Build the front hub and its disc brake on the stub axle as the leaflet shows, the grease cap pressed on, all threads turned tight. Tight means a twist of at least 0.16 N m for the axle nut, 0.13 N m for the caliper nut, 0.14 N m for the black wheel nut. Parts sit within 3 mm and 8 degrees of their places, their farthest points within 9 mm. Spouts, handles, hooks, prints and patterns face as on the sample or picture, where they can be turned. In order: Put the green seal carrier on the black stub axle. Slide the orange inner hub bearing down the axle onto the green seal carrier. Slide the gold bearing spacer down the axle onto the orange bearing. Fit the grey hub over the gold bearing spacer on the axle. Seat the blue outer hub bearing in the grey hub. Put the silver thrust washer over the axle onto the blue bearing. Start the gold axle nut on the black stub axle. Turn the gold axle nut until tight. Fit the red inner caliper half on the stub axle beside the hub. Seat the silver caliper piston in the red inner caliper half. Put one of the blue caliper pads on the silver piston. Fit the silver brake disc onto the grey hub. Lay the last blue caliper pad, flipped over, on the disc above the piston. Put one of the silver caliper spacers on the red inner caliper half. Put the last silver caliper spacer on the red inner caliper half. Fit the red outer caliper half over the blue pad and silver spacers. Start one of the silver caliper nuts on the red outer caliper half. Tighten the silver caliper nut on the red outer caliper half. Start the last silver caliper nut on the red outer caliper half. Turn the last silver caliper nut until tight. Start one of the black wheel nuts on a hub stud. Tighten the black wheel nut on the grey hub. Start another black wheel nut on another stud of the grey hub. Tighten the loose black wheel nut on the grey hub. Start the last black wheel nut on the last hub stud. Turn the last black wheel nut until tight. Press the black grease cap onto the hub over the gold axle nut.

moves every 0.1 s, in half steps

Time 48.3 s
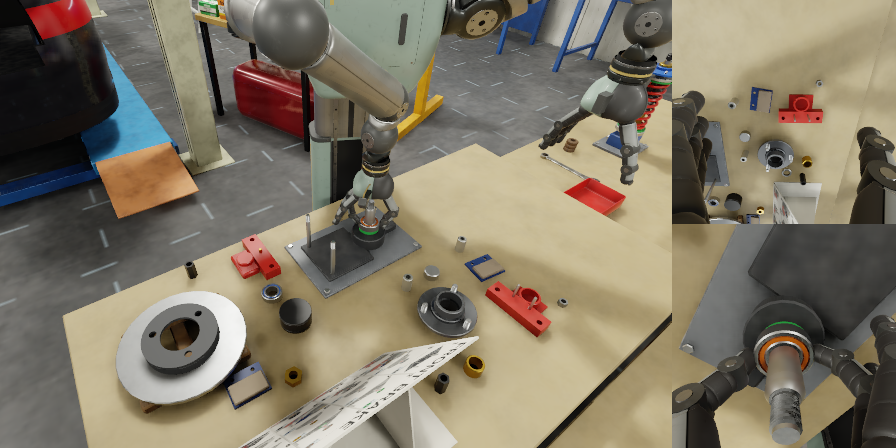C543 R517661429499600499404499527043t500469644i523579645m500530646r477579645e479541389 L611599406500600500554500416126t500576645i523426647m500426647r477426647e643514471

R498516502
hold
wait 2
Li500498499r500498499
Li500491496r500491496
Li500483491r500483491
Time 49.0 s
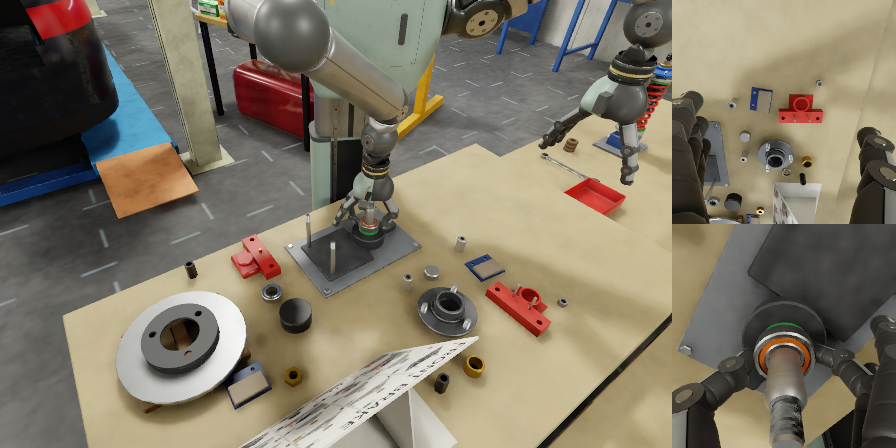C543 R517662429499600499404499527043t500469644i523579645m500530646r477579645e479542389 L611599406500600500554500416126t500576645i523423645m500426647r477423645e643514471

Li500481489r500481489
Li500481487r500481487
Li500486490r500486490
Li500492494r500492494
hold
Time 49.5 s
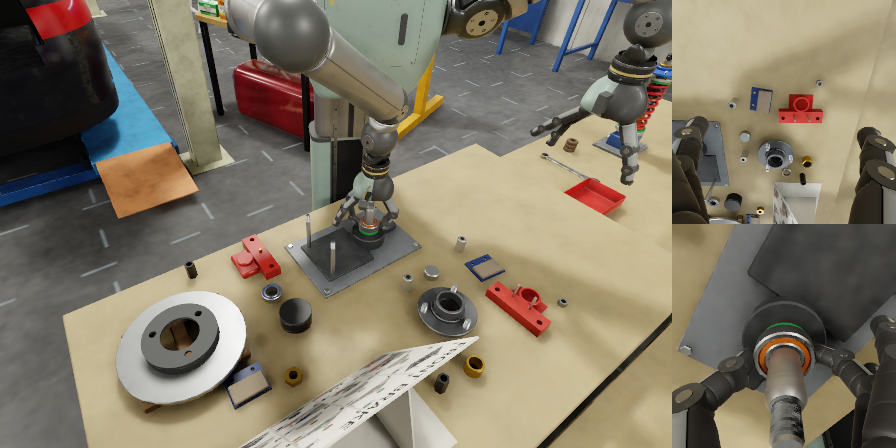C543 R517662429499600499404499527043t500469644i523579645m500530646r477579645e479542389 L611599406500600500554500416126t500576645i523398629m500426647r477398629e643514471

hold
R498504502t500514497m500478494 L492506494500498500500t500496500m500504500
R498500502t500499500m500499500 L484516482500494500500t500493500m500507500
Rm500500501 L471530467500490500500t500491500m500509500
Rm500499500 L459544453498484500500t500490500m500510500
